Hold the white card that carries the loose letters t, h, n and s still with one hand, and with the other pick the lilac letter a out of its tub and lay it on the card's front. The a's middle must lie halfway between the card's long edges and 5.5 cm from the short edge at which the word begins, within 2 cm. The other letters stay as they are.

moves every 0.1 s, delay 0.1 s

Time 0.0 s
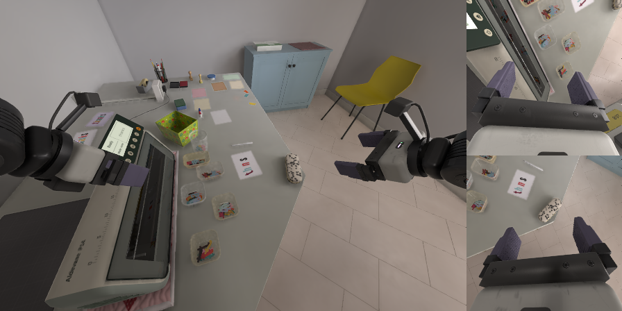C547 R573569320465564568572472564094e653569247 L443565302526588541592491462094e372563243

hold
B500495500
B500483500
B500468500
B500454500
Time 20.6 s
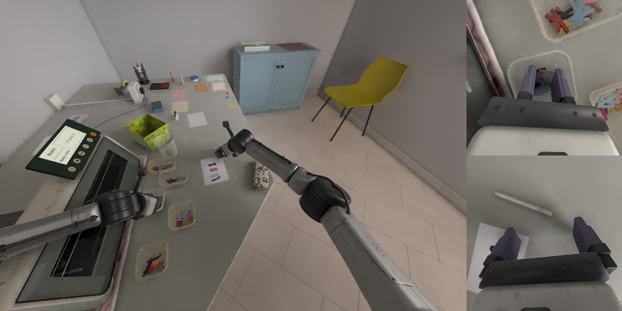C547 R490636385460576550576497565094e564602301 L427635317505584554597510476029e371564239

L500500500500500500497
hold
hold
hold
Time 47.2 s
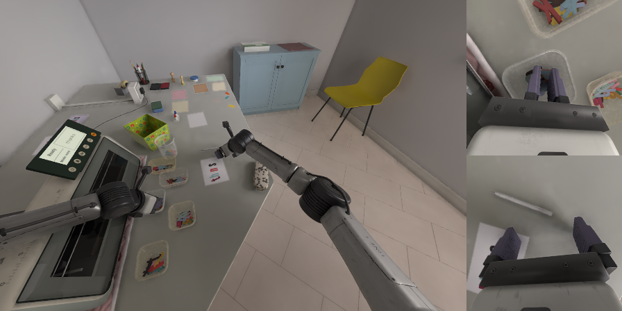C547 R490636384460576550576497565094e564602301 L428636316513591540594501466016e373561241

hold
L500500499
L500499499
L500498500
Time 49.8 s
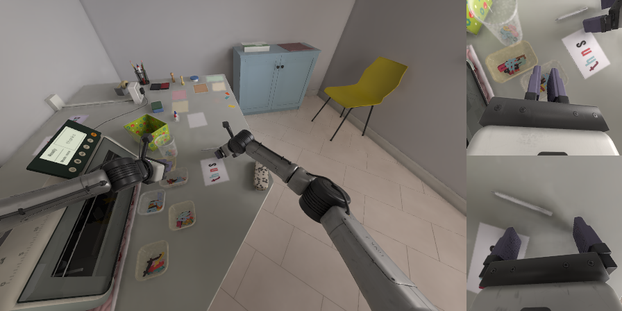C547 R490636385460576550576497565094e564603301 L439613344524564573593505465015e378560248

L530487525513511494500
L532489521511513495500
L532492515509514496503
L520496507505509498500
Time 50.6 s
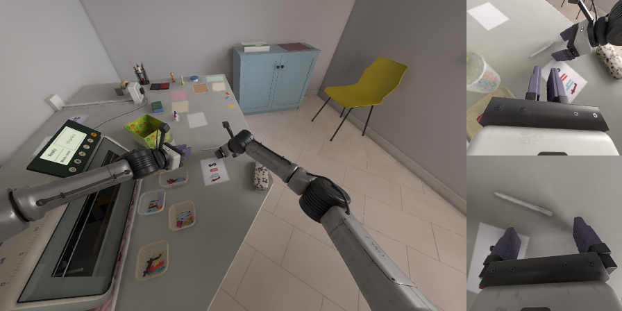C547 R490636384460576550576497565094e564603301 L455607356547545576583506445014e387564258

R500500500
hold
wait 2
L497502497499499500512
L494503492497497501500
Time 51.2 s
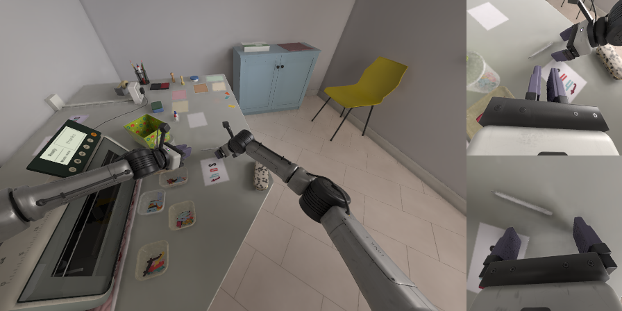C547 R490636384460576550576497565094e564602301 L455607356547545576583506445014e387564258

L490506485494495501500
L486508479491492502500
L482510473489490503500
L480511470488489503500
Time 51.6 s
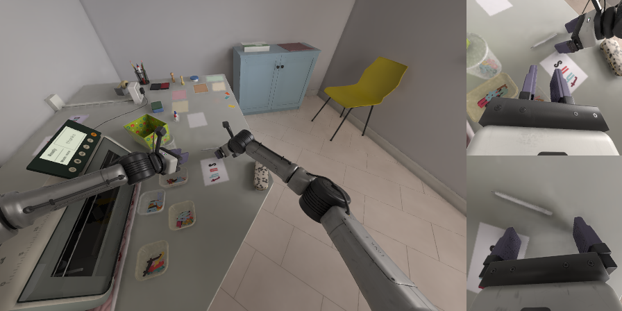C547 R490636384460576550576497565094e564602301 L451610350540552575587503451026e383564254

L479511470488488503500
L479511470487488503500
L480512469487488502500
L480511469487489503500
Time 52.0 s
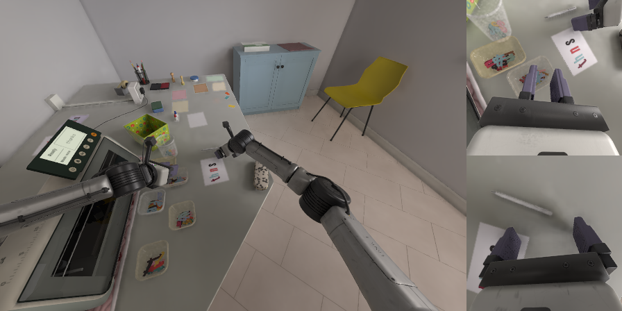C547 R490636384460576550576497565094e564602301 L442614337525567570594500467026e377561247

L479511469487489503500
L479511469487488503500
L482510471488489502500
L485508475490491502500
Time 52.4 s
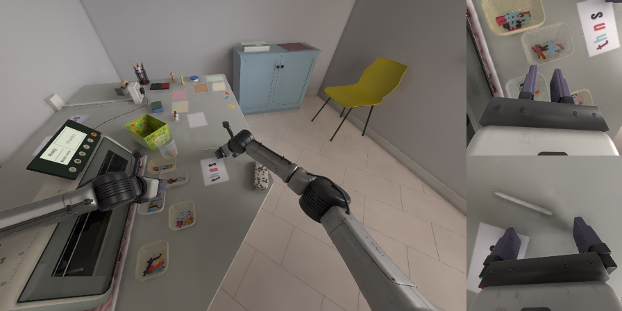C547 R490636384460576550576497565094e564602301 L433619323510580559599499485026e373559241

L488506482493494502500
L493504489495496501500
L497502495
hold
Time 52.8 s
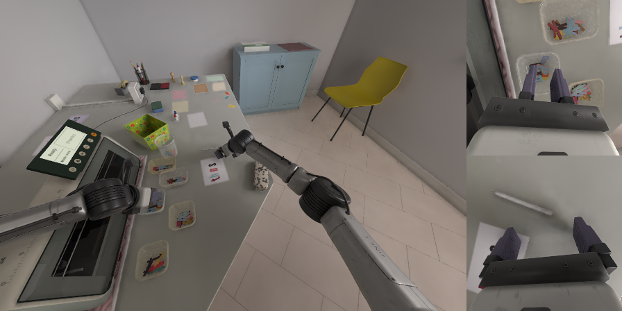C547 R490636384460576550576497565094e564602301 L428622315503586550600500495026e371558237

hold
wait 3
L501500501
hold
hold
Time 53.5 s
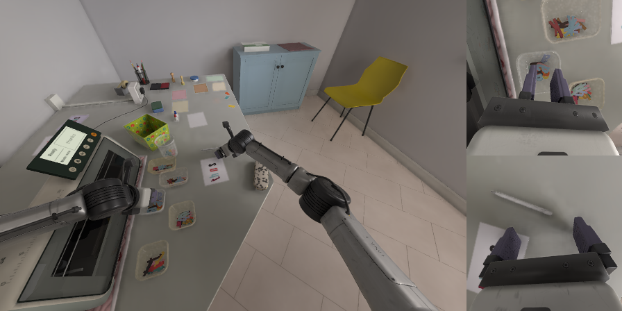C547 R490636384460576550576497565094e564602301 L428622315503587550600500495026e371558237

hold
L500500500499496498497
L500500500498490495500
L500500500496481491500
L500501500494473487500
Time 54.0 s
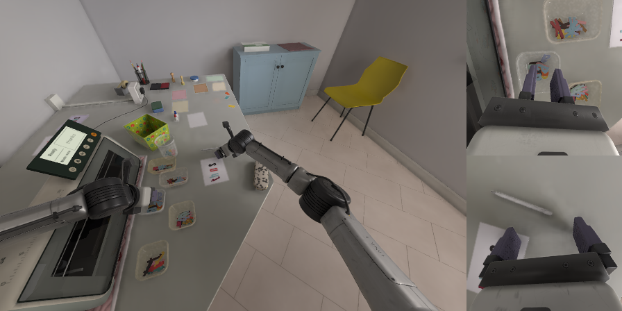C547 R490636384460576550576497565094e564602301 L428622315502587549600496502026e371559237

L500501500493465484496e504501506
L499502499492460483500
L499501499492458484497
L500502499492457485500
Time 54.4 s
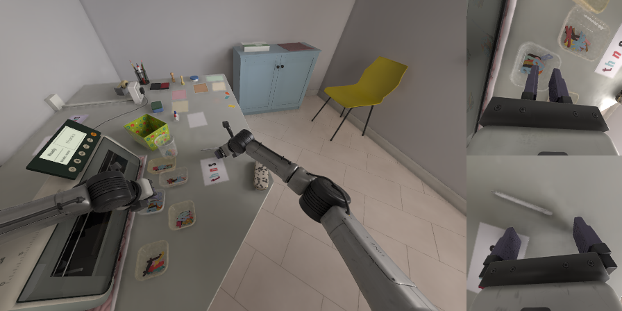C547 R490636384460576550576497565094e564602301 L428622314500592540583478550022e372559240

L500502500493456486500
L500502500493456487500e506502509
L500502500493455489500
L500502500493455490500e507500509
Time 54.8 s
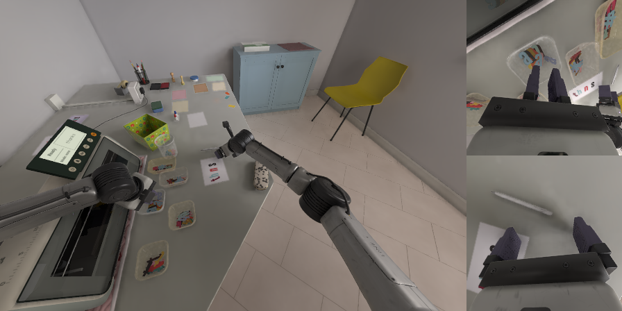C547 R490636384460576551576497565094e564602301 L428623314497596527521474594019e375561244

R500501500 L500503500494455491500
L499502500494454493500
L500502500494454494500e508501510
L500502501495454496500
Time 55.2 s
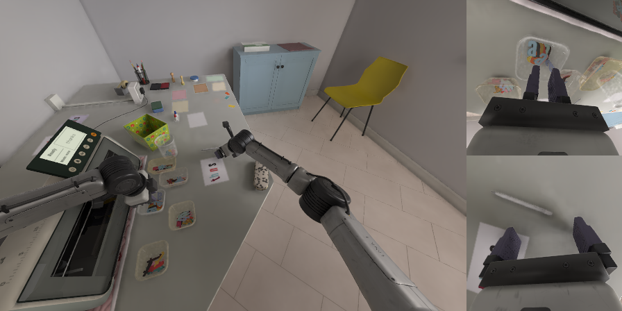C547 R490636384460576550576497565094e564602301 L427624314495599516461483590019e377562247

L499502501495454497500e508498509
L500502500495455498500
L500502500496458500500
L500502500497464501500
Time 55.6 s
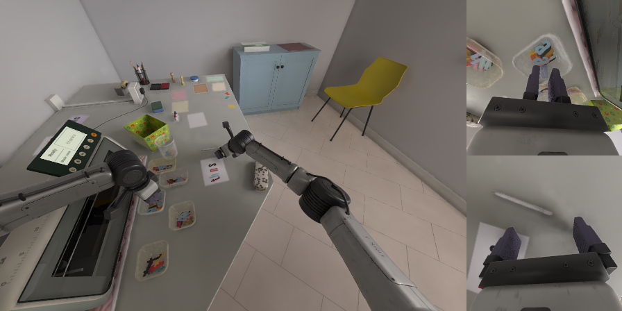C547 R490637384460576550576497565094e564603301 L427625314493600503408492538019e381563251

L500501500498475501500
L500501500498485500500
L500501500499493500500
hold
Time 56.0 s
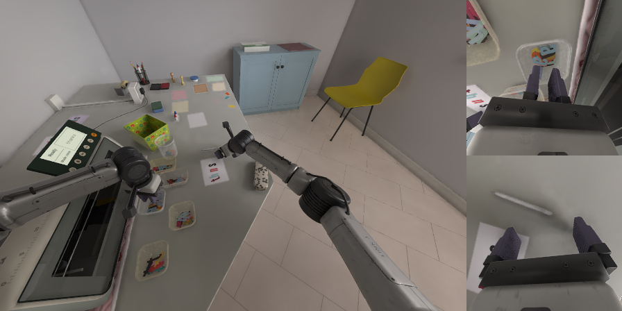C547 R490637384460576550576497565094e564603301 L427626315492600497401492507019e382563253

L500500500
hold
hold
L501504500e501499501
L501509500e502500502
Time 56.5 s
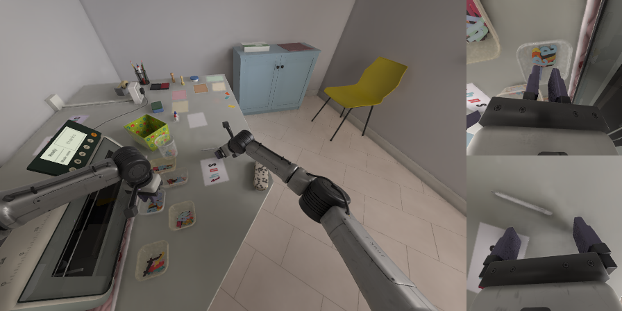C547 R490637384460576550576497565094e564603301 L427626315492600497400492506019e382563253

L501514499
L502518499
L502517499
L501513500
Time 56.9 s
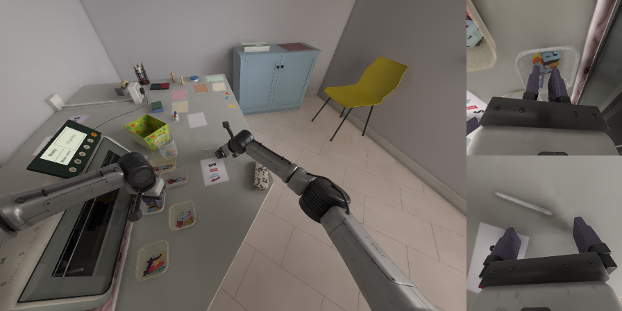C547 R490637384460576550576497565094e564603301 L428633314491600497401492506019e383565254

L501510501
L501507500
L500503500
hold
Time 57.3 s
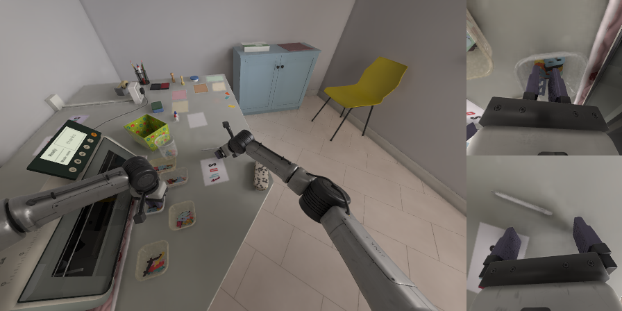C547 R490637384460576550576497565094e564603301 L428636315492600497401492506019e384568255

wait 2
L500501500
L500502501
L500502502
L500502502
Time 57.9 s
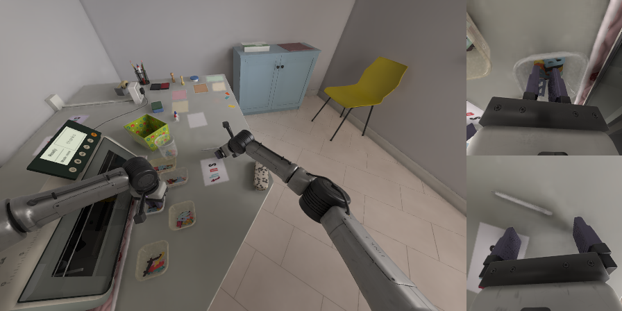C547 R490637384460576550576497565094e564603301 L428637315492600497401492506019e384568255

hold
hold
hold
hold
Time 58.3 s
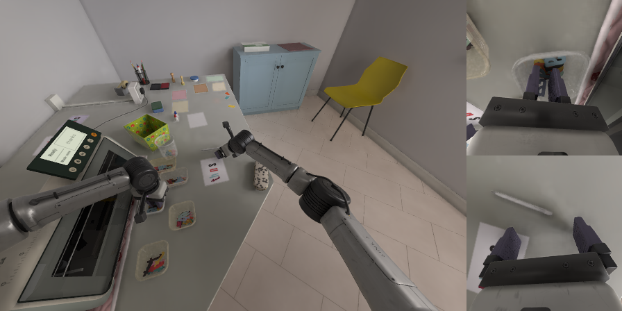C547 R490637384460576550576497565094e564603301 L428637315492600497401492506019e384568255

L501500500
hold
L501500501
L500501501
L500501501
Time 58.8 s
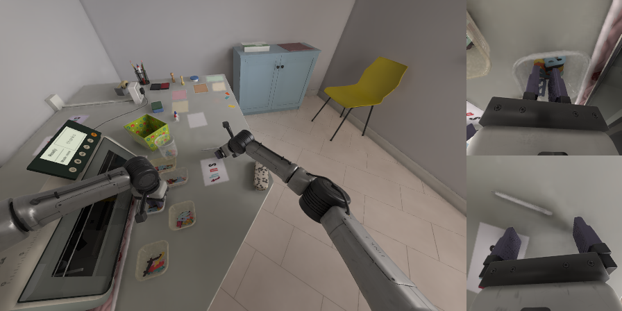C547 R490637384460576550576497565094e564603301 L429637316492600497401492506019e384568255

L500501501
hold
hold
L500500500
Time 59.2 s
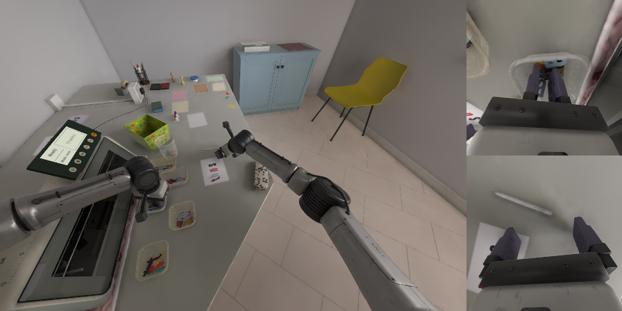C547 R490637384460576550576497565094e564603301 L429638316492600497400492506019e384569256

hold
hold
L500499499
L499499498
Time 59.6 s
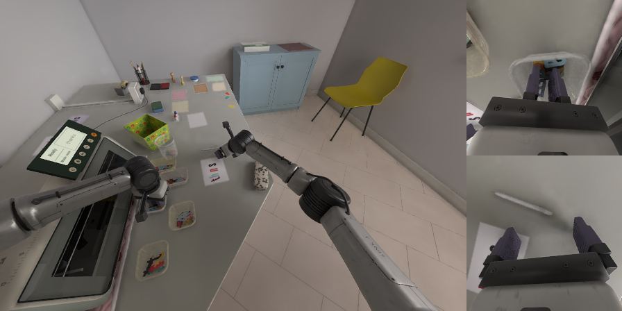C547 R490637384460576550576497565094e564603301 L429638316492600497400492506019e384569256

L499498497
L499495497
L499489498
L498483498500500500540
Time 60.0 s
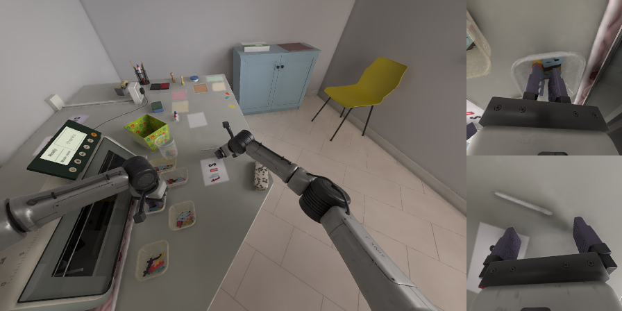C547 R490637384460576550576497565094e564603301 L428636315492600497401492506019e384568255

L498479499499502500540
L498480500498505500540
L497487503497509500540e502492501
L496495505496514500540e505494504
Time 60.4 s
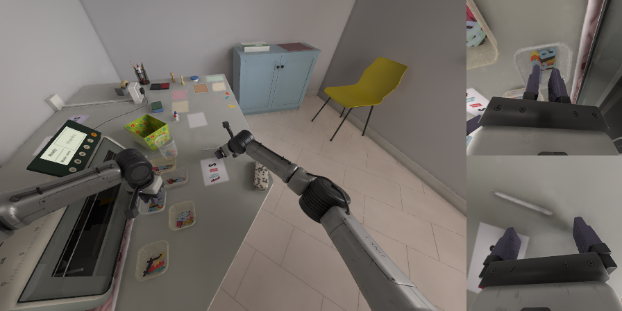C547 R490637384460576550576497565094e564603301 L427628315492600496401492511021e383564254

L495499506495516500536
L495500506495516500500
L496500505495516500500
L496500505495517500500
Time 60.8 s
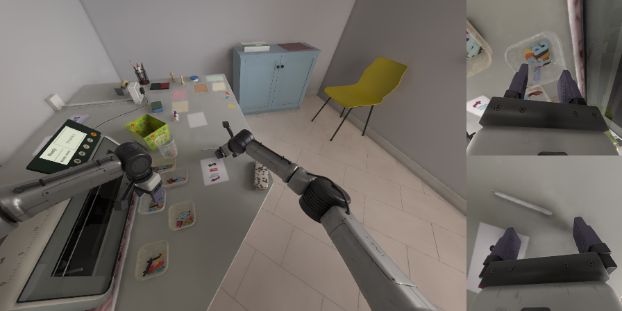C547 R490636384460576550576497565094e564602301 L425626317490599491406494534057e385563255

L495500506495517500500
L495500506495516501500
L495499506495516501500
L495499506495515500500
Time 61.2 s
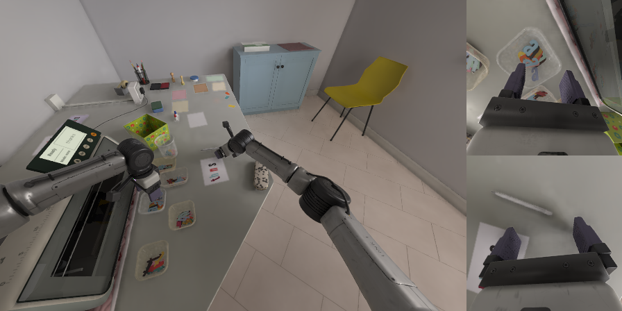C547 R490636384460576550576497565094e564602301 L423626320487598486418497557062e388564258

L497500505497511500500
L498500503498507500500
L499500501499504500500
hold
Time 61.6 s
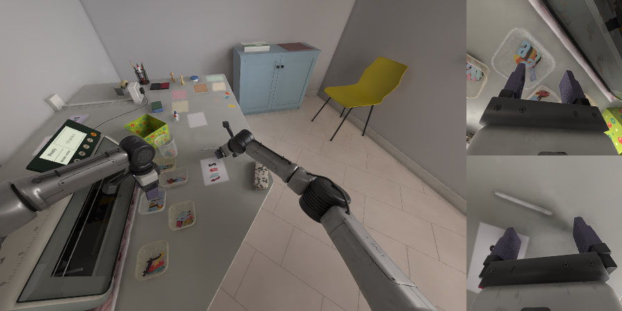C547 R490636384460576550576497565094e564602301 L422626322485597483428500569062e390564260

hold
L500504500
L500509500
L500515501500499500500e503504503
